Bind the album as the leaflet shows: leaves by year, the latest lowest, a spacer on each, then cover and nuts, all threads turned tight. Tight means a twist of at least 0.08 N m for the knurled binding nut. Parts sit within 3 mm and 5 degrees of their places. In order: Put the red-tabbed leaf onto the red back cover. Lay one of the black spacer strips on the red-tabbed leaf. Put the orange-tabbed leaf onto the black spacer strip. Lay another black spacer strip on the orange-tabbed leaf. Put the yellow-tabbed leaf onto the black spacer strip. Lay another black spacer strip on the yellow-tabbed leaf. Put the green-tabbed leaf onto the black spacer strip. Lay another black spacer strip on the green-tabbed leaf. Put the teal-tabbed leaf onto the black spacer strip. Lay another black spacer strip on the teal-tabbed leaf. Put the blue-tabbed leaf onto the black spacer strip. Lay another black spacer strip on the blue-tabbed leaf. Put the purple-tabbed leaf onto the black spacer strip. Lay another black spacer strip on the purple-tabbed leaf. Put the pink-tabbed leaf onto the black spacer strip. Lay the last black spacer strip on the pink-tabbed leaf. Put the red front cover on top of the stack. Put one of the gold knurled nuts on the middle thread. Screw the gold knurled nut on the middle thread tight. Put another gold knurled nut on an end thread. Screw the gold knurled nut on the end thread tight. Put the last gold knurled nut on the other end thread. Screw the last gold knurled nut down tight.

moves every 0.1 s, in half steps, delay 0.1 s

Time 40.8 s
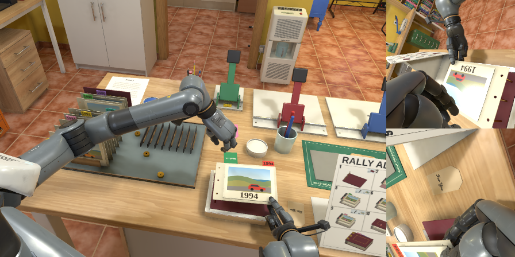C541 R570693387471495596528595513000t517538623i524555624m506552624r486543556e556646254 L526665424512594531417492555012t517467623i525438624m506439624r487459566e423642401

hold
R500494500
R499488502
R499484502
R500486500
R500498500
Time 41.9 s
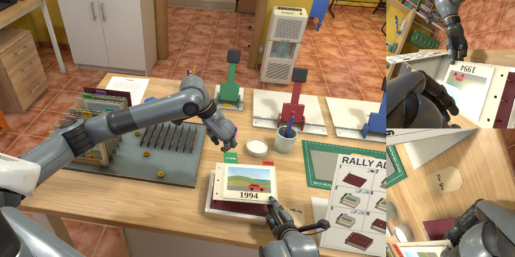C541 R570693388471495596528595513000t517538623i524555624m506552624r486543556e556646254 L526665424512594531417492555012t517467623i525438624m506439624r487459566e423642401

R500500500
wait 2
R500494500
R500488500
R500484500
R500488500
R500498500
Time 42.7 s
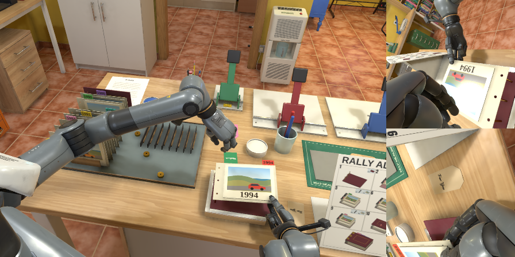C541 R570691388472495596528595513000t517538623i524555624m506552624r486543556e556645254 L526665424512594531417492555012t517467623i525438624m506439624r487459566e423642401

R500508500
R500512500
R500512500
R500508500
hold
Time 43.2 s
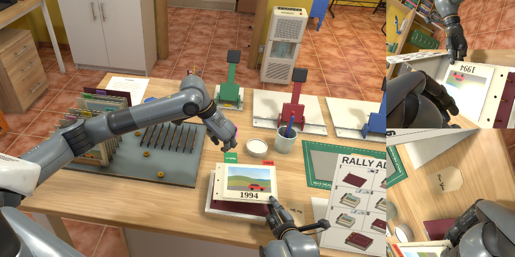C541 R570692388471495596528595513000t517538623i524555624m506552624r486543556e556646254 L526665424512594531417492555012t517467623i525438624m506439624r487459566e423642401

hold
hold
R500496500
R497492501
R497484501
R496480500
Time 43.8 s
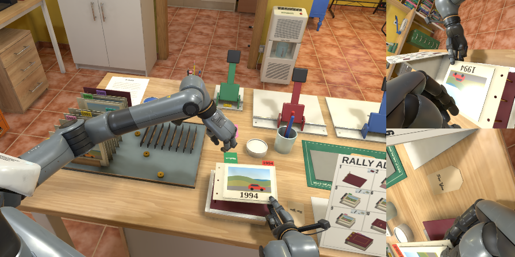C541 R570692388471495596528595513000t517538623i524555624m506552624r486543556e556646254 L526665424512594531417492555012t517467623i525438624m506439624r487459566e423642401

R496478500
R498476499
R500476500
R499478502t504531485
R498484499
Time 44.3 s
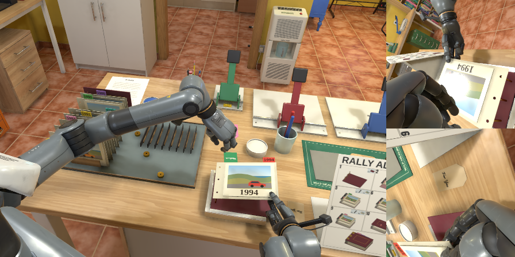C541 R569686388471495596528595513000t516538623i524554624m506552624r486543556e556642253 L526665424512594531417492555012t517467623i525438624m506439624r487459566e423642401

R498488499
hold
hold
hold
R507494499
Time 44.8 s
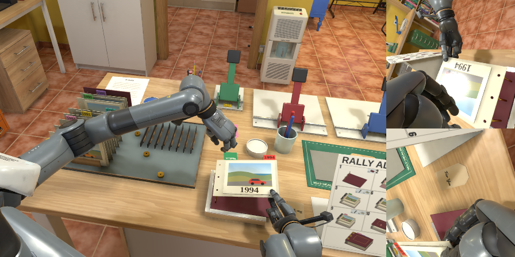C541 R569684388471495596528595513000t517538623i524554624m506552624r486543556e556641253 L526665424512594531417492555012t517467623i525438624m506439624r487459566e423642401

R514490498e504480506
R526486498
R534484495
R530484495
R518488496
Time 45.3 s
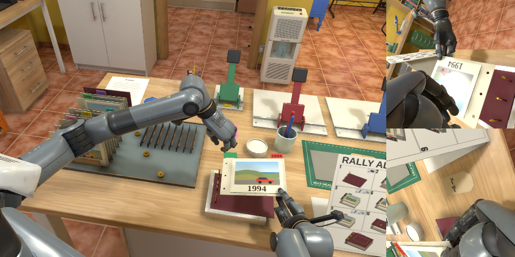C541 R575681387472495596528595513000t517538623i524554624m506552624r486543556e557637253 L526665424512594531417492555012t517467623i525438624m506439624r487459566e423643401

R510494498
hold
hold
hold
R491502500
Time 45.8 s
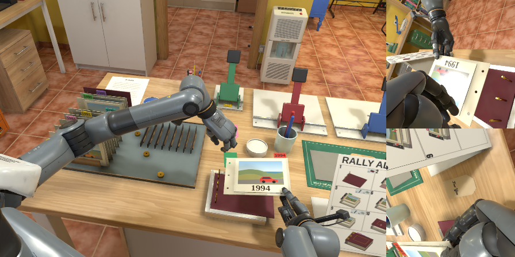C541 R577680387472495596528595513000t517538623i524554624m506552624r486543556e557636253 L526665424512594531417492555012t517467623i525438624m506439624r487459566e423643401

R481506502
R471516503500500500500
R465526502
R472526501
R487520500
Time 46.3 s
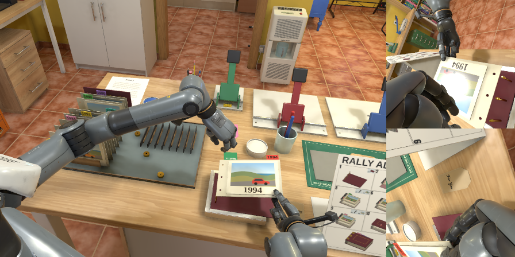C541 R570684387471496596529595513000t517538623i524554624m506552624r486543556e557638253 L526665424512594531417492555012t517467623i525438624m506439624r487459566e423643401

R496510500
hold
hold
hold
R500502500499500502500
R500506500500500504500
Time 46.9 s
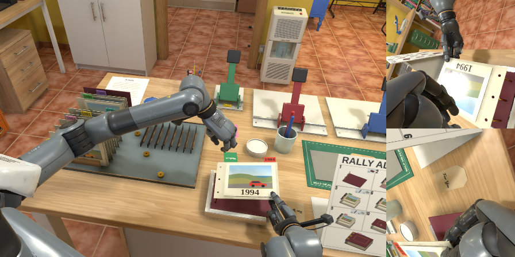C541 R570686387471496596529595513000t517538623i524554624m506552624r486543556e557640253 L526665424512594531417492555012t517467623i525438624m506439624r487459566e423643401

R498508499500500504500
R498508499t505531485
R500510500499500502500
R500512500
R500514500
